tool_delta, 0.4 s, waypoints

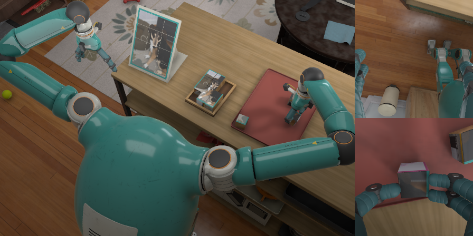R 402 1138 694, 0 100 0, 70 0 71, 34, tips 0 -26 129, 12 25 130, -12 25 130. L -343 947 829, 0 100 0, 90 0 -43, 126, tips 0 75 145, 12 -74 147, -12 -74 147. Base. Camera 1191, -4 85 52, 100 5 0

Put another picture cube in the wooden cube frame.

R584473475500499548485t500506498i500495499m500495499 L500500500500500500500 B500500500
